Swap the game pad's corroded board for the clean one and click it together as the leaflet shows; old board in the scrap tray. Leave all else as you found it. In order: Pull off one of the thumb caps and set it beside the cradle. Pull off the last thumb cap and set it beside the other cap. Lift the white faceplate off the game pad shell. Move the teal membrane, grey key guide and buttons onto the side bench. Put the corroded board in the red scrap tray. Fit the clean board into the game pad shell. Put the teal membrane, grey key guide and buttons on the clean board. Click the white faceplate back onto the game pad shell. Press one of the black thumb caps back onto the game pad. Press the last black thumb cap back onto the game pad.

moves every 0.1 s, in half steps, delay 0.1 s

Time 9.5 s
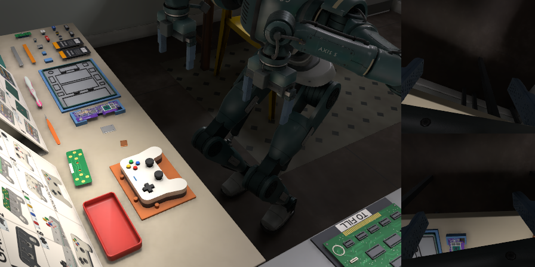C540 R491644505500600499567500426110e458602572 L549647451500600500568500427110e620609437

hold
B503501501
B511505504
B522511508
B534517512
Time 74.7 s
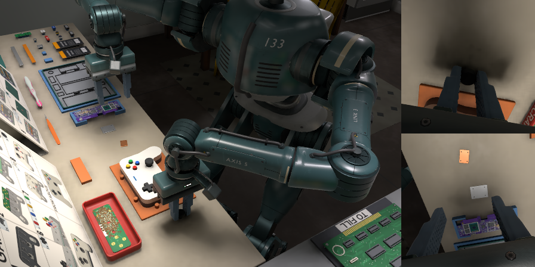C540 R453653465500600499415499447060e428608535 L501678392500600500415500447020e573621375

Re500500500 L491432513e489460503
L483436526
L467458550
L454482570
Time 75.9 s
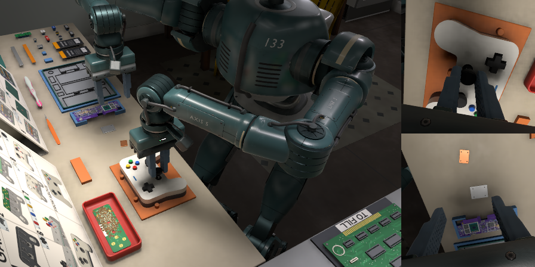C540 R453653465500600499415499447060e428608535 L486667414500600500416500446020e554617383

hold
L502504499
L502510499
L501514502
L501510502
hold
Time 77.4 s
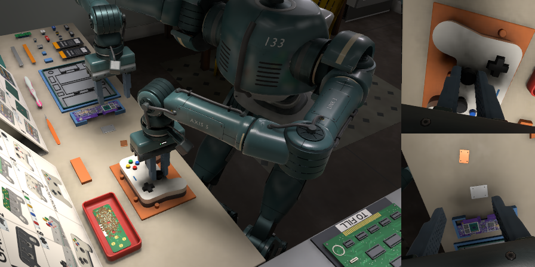C540 R453653465500600499415499447060e428608535 L487670414500600500416500446020e554617383

hold
hold
hold
L500502500
L500504500
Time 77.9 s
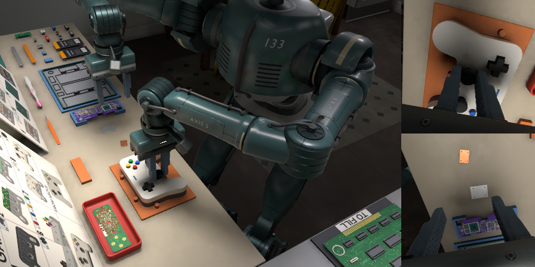C540 R454653465500600499415499447060e428608535 L487669414501600499416500446020e554617383

L500504500
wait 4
L501502502
hold
hold
L501502502500500500514
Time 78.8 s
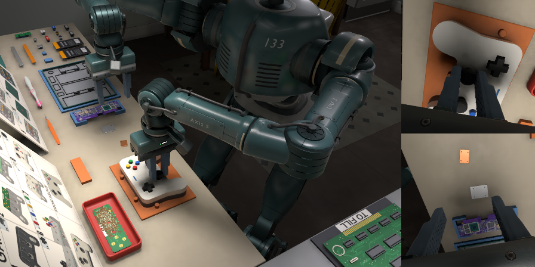C540 R454653465500600499415499447060e428608535 L487670414500600499416500446020e554617383

hold
hold
hold
hold
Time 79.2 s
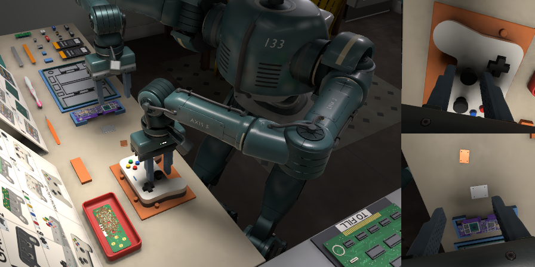C540 R454653465500600499415499447060e428608535 L487670414500600499416500446034e554617383

hold
L500474500500500500527
L501446498
L507422488
L516416478
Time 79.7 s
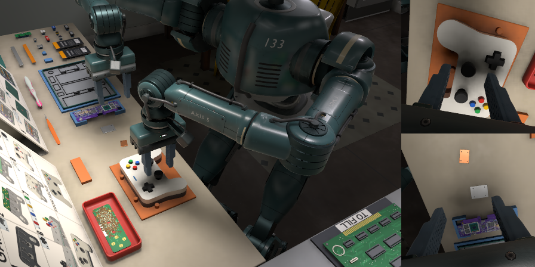C540 R454653465500600499415499447060e428608535 L487661413500600499416500446054e555613383

L524414468
L529416464e529454491
L526432469
L518450478
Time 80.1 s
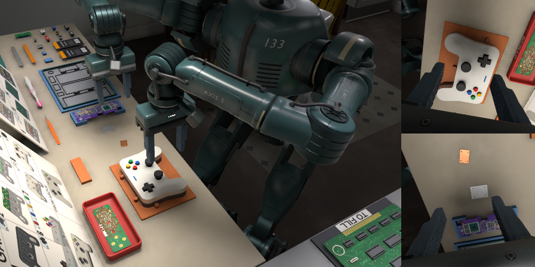C540 R454653465500600499415499447060e428608535 L493644407500600499416500446061e561604381

L509476487
L503492495
hold
L500500500
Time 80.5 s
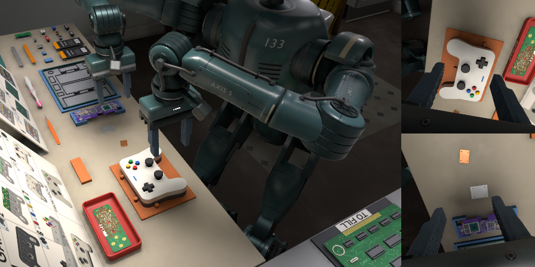C540 R454653465500600499415499447060e428608535 L494640405500600500416500446061e562603380

hold
hold
hold
hold
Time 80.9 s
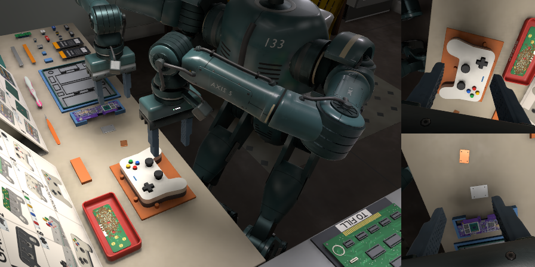C540 R454653465500600499415499447060e428608535 L494640405500600499416500446061e562603380

hold
hold
hold
hold
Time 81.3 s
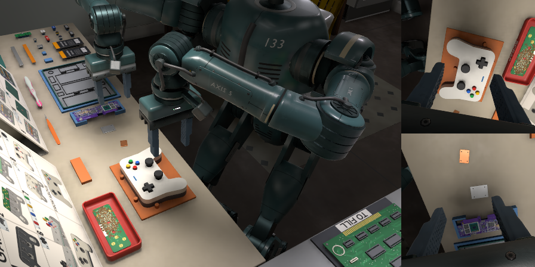C540 R454653465500600499415499447060e428608535 L494640405500600499416500446061e562603380

done
